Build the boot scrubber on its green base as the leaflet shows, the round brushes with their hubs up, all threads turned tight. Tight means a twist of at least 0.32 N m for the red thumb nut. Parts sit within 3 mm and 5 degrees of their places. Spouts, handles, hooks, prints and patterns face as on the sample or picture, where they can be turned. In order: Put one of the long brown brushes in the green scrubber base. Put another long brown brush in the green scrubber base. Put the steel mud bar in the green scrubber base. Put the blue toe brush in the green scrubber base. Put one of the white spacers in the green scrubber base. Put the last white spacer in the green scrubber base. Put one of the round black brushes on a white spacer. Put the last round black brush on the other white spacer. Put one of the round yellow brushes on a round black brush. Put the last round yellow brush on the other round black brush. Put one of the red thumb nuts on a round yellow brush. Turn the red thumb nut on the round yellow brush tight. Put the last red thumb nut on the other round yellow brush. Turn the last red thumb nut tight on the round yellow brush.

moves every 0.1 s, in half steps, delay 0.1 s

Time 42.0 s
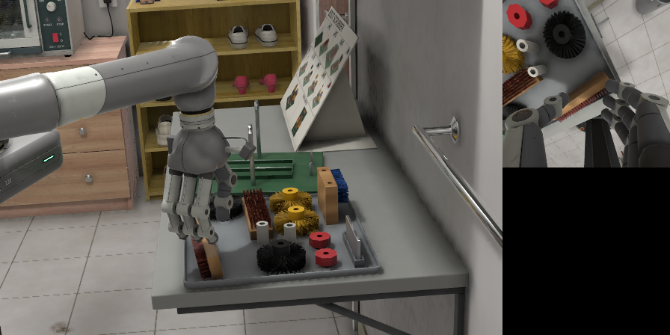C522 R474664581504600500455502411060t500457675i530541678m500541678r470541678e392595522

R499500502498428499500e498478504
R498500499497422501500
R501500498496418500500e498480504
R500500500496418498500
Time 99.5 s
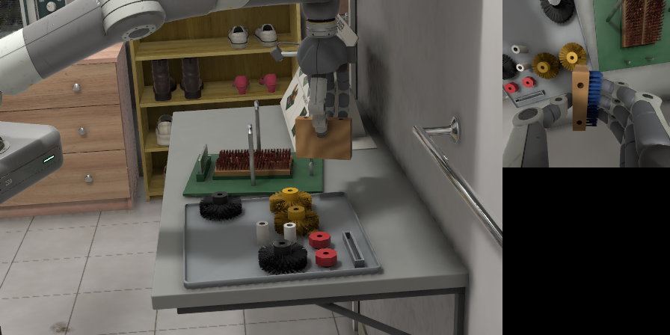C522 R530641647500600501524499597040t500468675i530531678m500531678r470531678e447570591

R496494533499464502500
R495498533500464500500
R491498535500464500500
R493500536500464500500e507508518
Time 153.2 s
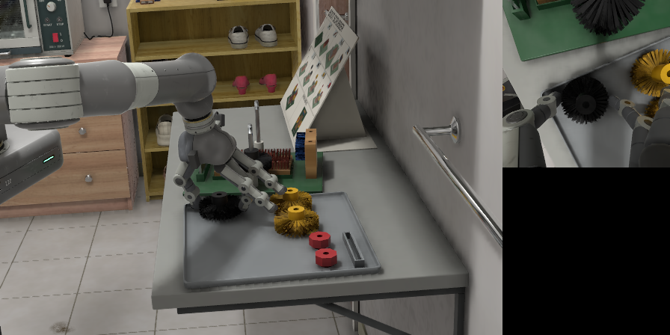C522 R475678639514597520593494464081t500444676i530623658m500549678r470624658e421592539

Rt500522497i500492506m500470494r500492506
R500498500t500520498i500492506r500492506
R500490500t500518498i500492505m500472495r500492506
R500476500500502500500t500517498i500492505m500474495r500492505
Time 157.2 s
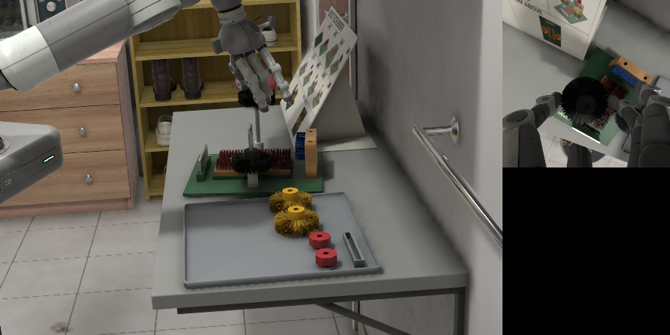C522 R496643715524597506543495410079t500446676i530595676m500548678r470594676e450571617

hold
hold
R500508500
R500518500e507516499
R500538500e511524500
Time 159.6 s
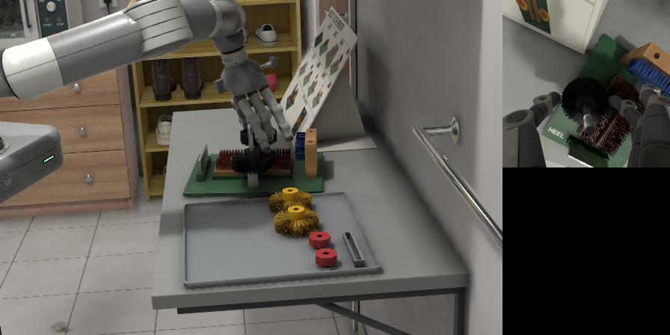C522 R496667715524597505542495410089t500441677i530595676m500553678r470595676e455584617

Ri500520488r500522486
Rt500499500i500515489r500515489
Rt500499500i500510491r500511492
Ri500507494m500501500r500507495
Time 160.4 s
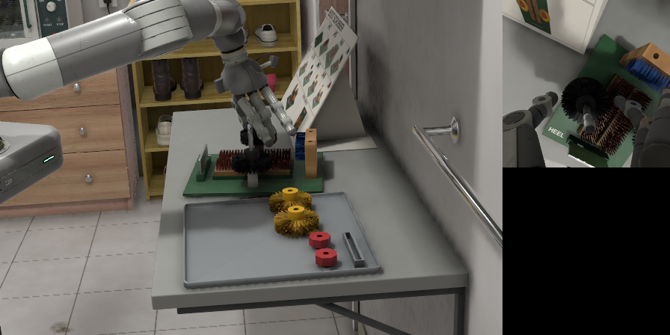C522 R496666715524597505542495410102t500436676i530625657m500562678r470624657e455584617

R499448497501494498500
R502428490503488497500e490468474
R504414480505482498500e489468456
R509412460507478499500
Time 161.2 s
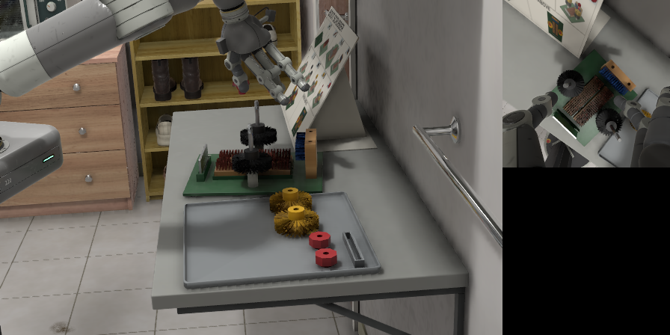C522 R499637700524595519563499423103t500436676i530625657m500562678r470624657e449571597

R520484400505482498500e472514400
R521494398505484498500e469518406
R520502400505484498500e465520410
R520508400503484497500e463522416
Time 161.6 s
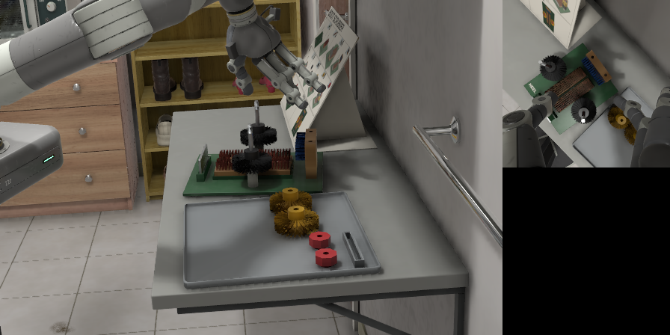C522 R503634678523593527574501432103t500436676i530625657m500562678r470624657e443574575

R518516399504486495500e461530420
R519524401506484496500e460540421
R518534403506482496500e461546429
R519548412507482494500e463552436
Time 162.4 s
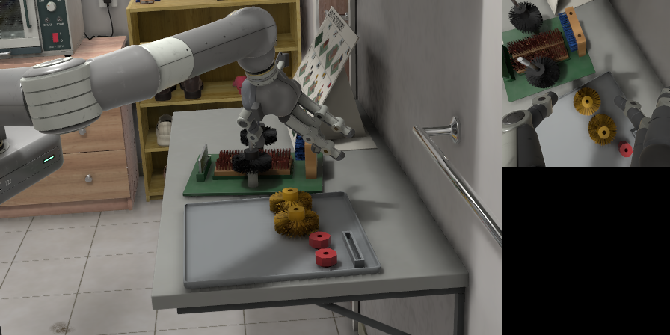C522 R510652641522588542590499456103t500436676i530625657m500562678r470624657e426594543

R503576488504488495500e489554484
R500558496502494496500e498542495
R498538499
R499518502
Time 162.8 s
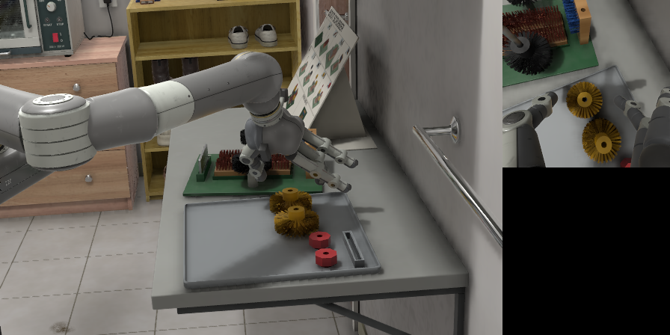C522 R511667639521586547593497463103t500436676i530625657m500562678r470624657e424607539

hold
R500502500
hold
hold
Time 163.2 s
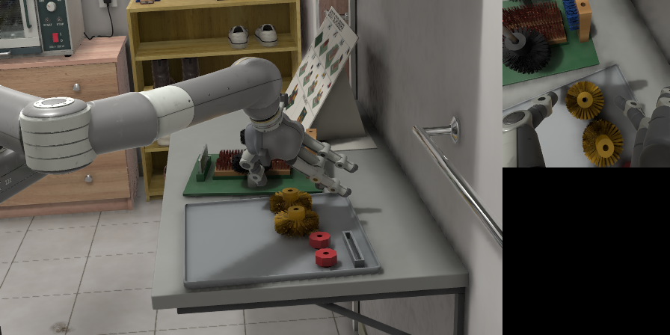C522 R511669639522586546593497463103t500436676i530625657m500562678r470624657e424608539

R499506502t500502500m500497500
R499512502t500508500i500498502m500487500r500498502
R500522500500498500500t500502500i500499500m500497500r500500499
R500528500t500510500i500498502m500487500r500498502
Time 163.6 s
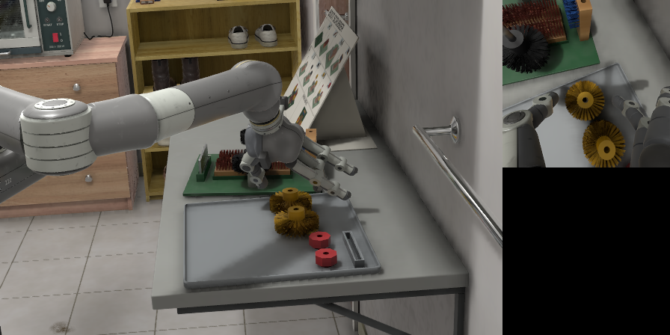C522 R511671639521586546593497463093t500439676i530624658m500555678r470624658e424609539

R500528500t500499500i500502498m500504500r500502498
R498526499t500499500r500504496
R498522499
R500516500
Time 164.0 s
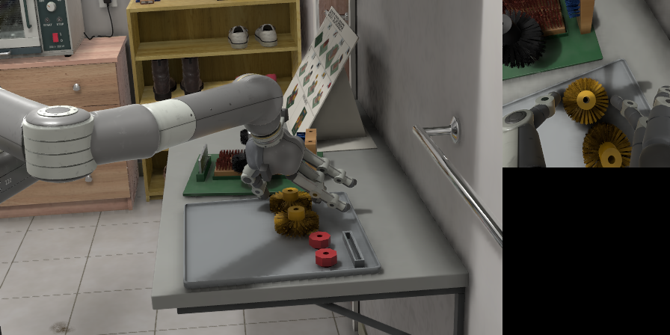C522 R511677639521586547593497464093t500440676i530622659m500557678r470622660e424611539

R500508500r500505496
hold
R500500500r500503497
hold
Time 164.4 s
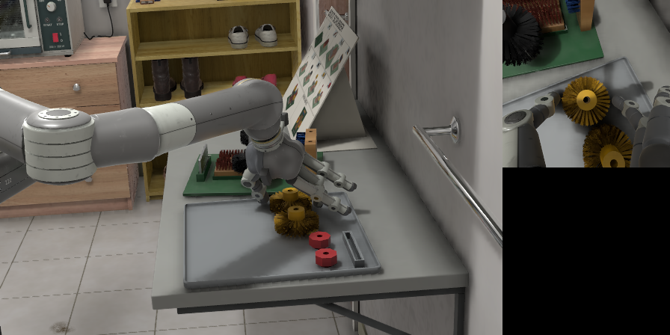C522 R511678639521586547593497464095t500440676i530622659m500558678r470625657e424612539

Rt500504500i500502498m500496500
Rt500510500m500495500
Rm500495500
Rt500502500m500495500
Rm500499500
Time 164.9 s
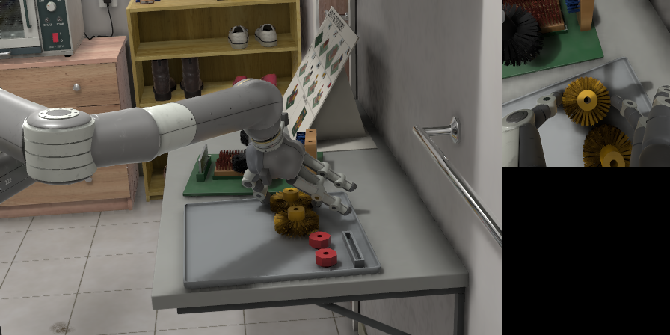C522 R511678639521586547593497464085t500446676i530622660m500554678r470625657e424612539

Rt500505499i500502498m500488499r500497503
Rt500514499i500498502m500478498r500493506
Rt500520497i500494505m500471495r500493506
Ri500492506m500473496r500492506
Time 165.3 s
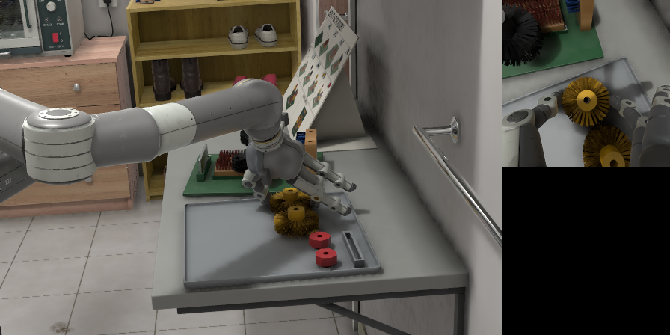C522 R511679639521586547593497464081t500446676i530620661m500551678r470623659e424612539

Rt500522497i500492506m500470495r500492506
R500498500i500493505m500471495r500492506
R500490500t500520497i500493505m500472495r500492505
R500478500t500519498i500494504m500473496r500492505e500498500
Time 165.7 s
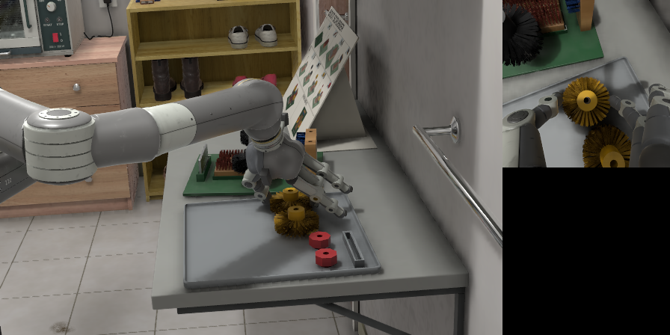C522 R511678639521586547593497464080t500448676i530612668m500551678r470613666e424612539

R500456500500504500500r500492505
R499436502500506500500i500499500m500474496r500492505
R497418507500506500500t500518498i500499500r500492504
R495406517499508502500i500498501r500495502e505446509
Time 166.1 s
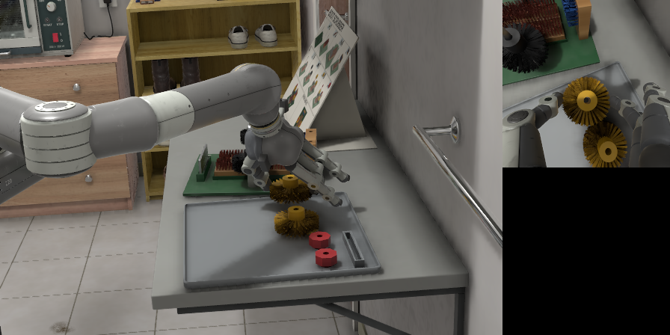C522 R511669639522586546592497461080t500448676i530605672m500551678r470603673e424608539

R493402530499510502500i500495503r500497501e511446516
R492406542500510500500i500495503r500496501e515446522
R489416554500510500500e518448528
R486426568500510500500e524452535
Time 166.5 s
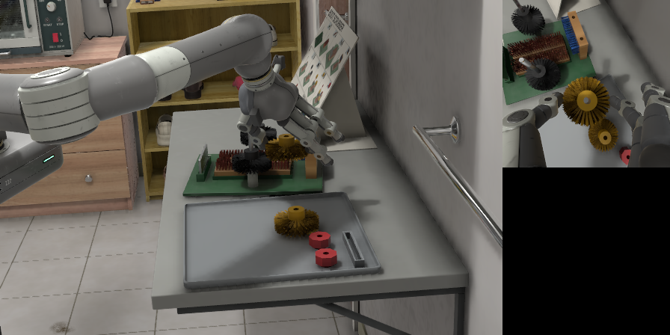C522 R510648645525586544589497455080t500448676i530602674m500551678r470597675e426596542

R483440580500510500500e531456544
R480454590500510500500e535462550
R480468596500510500500e539470556
R481478599501510498500
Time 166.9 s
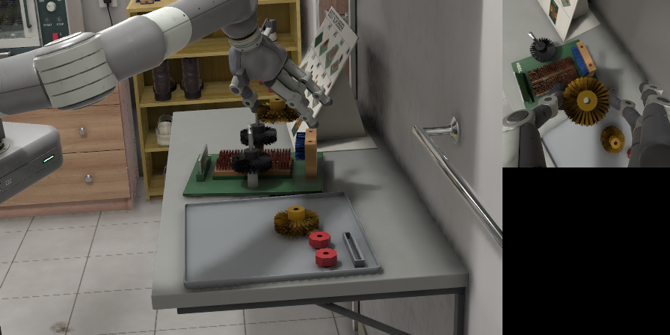C522 R506635662528587541585497448080t500448676i530600674m500551678r470594676e432586551

R480486600501508498500
R478494600502506501500t500521497m500471495
R480498600502506501500m500470495e540490574
R480502600501506498500e538492578
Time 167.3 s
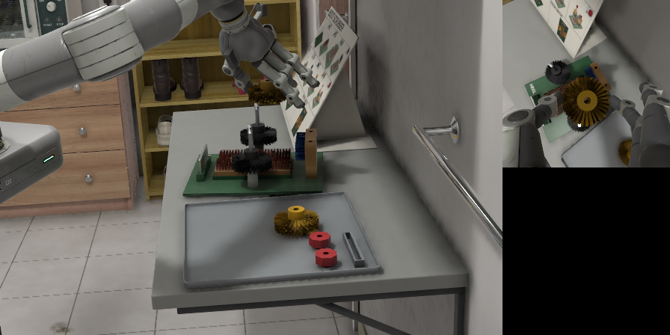C522 R501632684531586539582497442080t500448676i530600674m500551678r470594676e441579567

R478508600501506498500e533490580
R478514595501508498500e528492580
R483524578501510498500e523500571
R488530558503510499500e518506554
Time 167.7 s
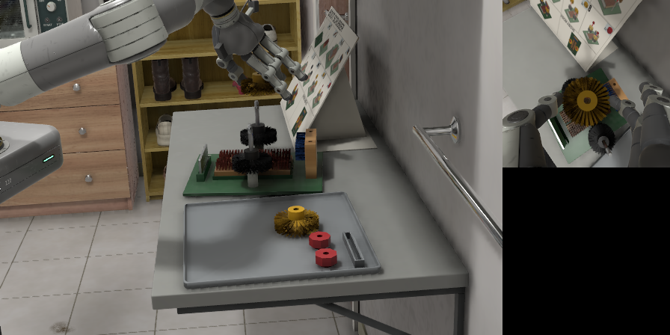C522 R497634706533586538578497438080t500448676i530600674m500551678r470594676e448577585

R493528530503508499500e511510529
R496522509
R497512501500502500500
hold
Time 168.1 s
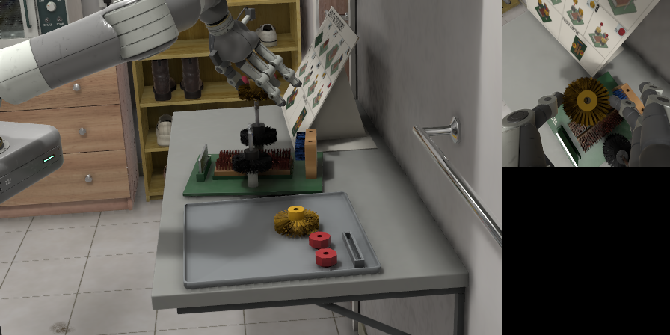C522 R495640715536586536574497433080t500448676i530600674m500551678r470594676e451579593

hold
hold
hold
hold
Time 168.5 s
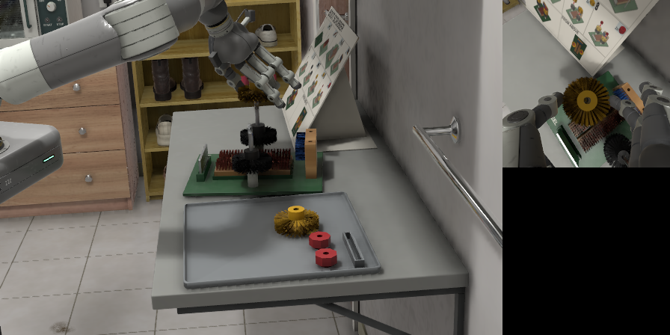C522 R495640715536586536574497433080t500448676i530600674m500551678r470594676e451579593

hold
R497502501
R497506501503500499500
R499508502
R500508500500500500500
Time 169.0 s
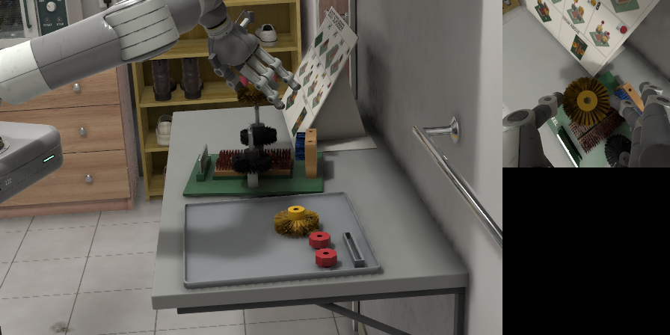C522 R495641715536586537574497433080t500448676i530600674m500551678r470594676e451579593

R498508499
R498508499
R501506498
R500504500
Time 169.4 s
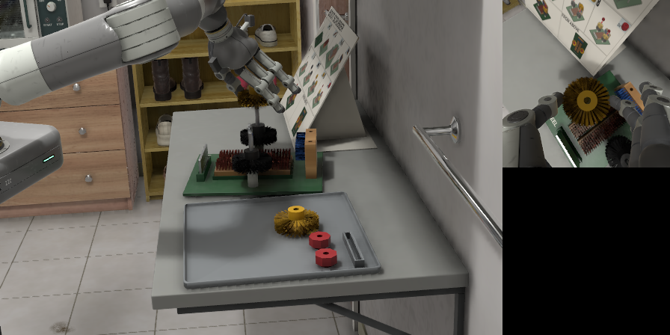C522 R495643715536586536574497433080t500448676i530600674m500551678r470594676e452580593

hold
hold
hold
R500506500
R500516500
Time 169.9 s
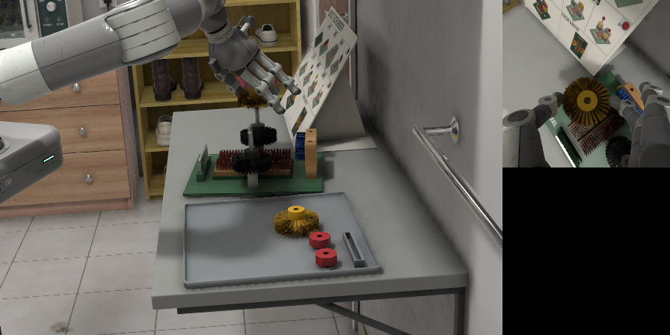C522 R495644715536586536574497433080t500448676i530600674m500551678r470594676e452581593

R498532499
R498542499
R500542500e508526501
R500534500e506524501
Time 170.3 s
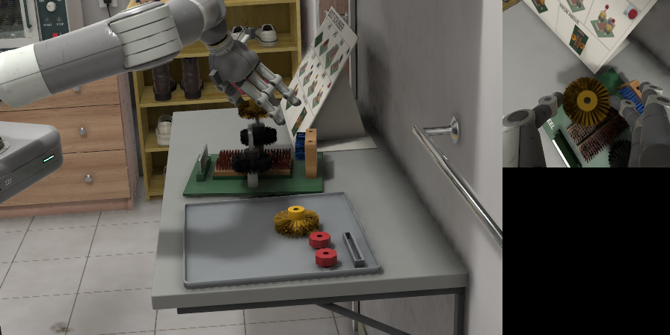C522 R494651715536586536574497433080t500448676i530600674m500551678r470594676e453583593

R501524498e504514502
R499514497e502508501
R498506499
hold
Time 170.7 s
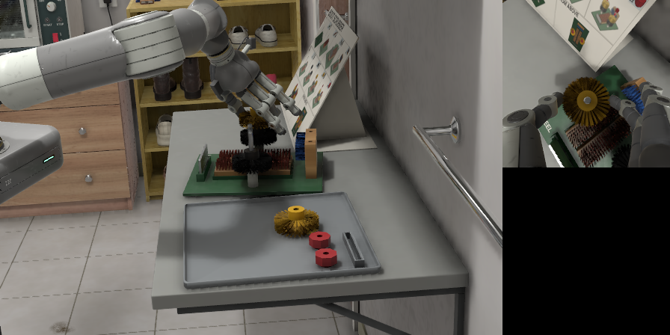C522 R494656715536586536574497433080t500448676i530600674m500551678r470594676e454587593

hold
R500500500t500516498m500477497
Rt500505500m500492500
Rt500499500m500501500
Rt500498500m500502500
Rt500497500m500503500
Rt500496500m500503500
Rt500488500i500512493m500510500r500514493
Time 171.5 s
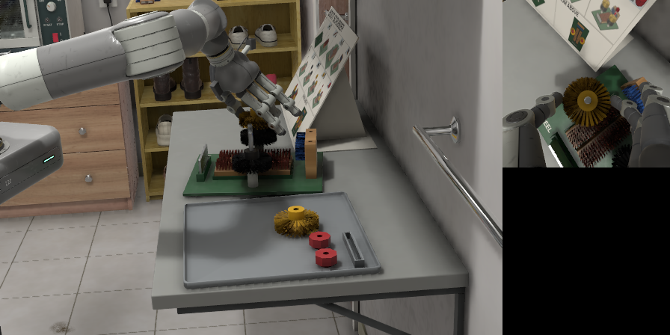C522 R495656715536586536574497433086t500445676i530600674m500554678r470594676e454587593

Rt500491500i500514491m500508500r500517491
Ri500512492r500521488
Ri500506496r500514490
Ri500514489r500512491
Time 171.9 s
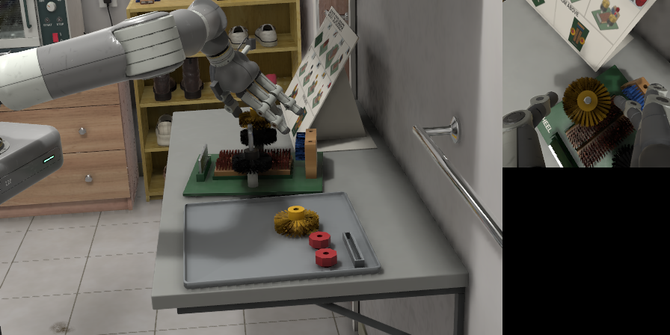C522 R495656715536586536574497433103t500436676i530611668m500562678r470614666e454587593

Ri500512490r500508493
Ri500507494r500506495
R500498500i500504497
R500488500500502500500r500502499
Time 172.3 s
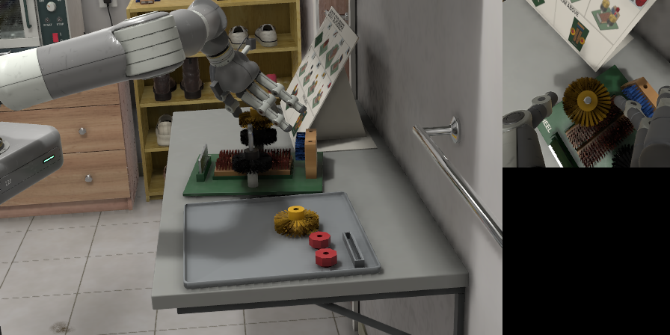C522 R495656715536586536574497433103t500436676i530623659m500562678r470623658e454587593

R501476498500504500500
R500456489497508501500
R504440476497514501500
R509438449499518502500i500502498e480462471
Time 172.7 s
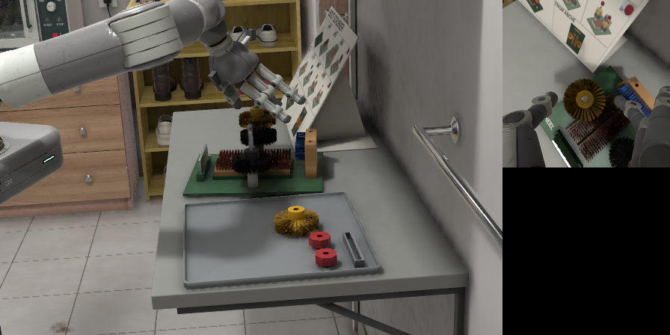C522 R495649713538586534571497429103t500436676i530623658m500562678r470625657e453583593

R511446424499520502500e474468449
R514462408499518502500e471476437
R517474401499516502500e467482431
R519488397499514502500e464490428
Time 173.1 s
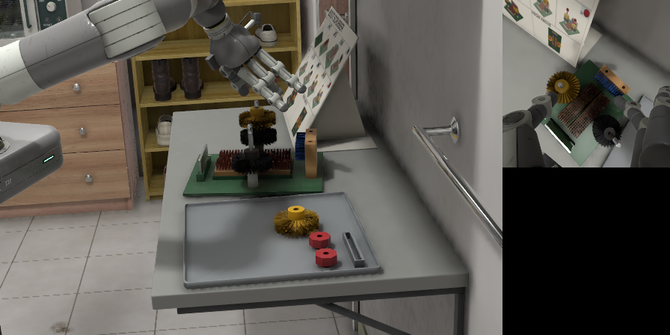C522 R498638696541587528560497420103t500436676i530623659m500562678r470625657e447576582

R518496394497514501500e462496427
R518500394497512501500
R518506394499512502500
R519506397499514502500
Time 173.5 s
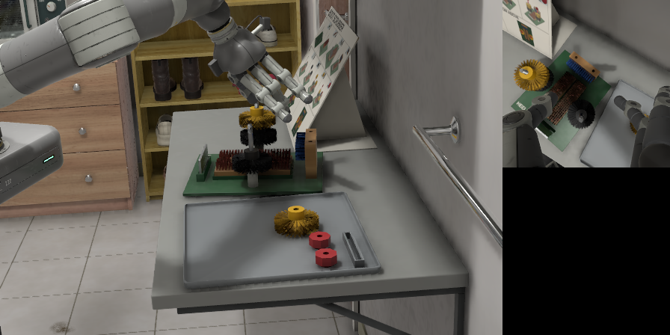C522 R502638672543587523552497414103t500436676i530623659m500562678r470625657e438575566

R517506396498514499500e457506440
R517508396498514499500e454510441
R517512396500514500500e452510444
R519516397500514500500e454514450
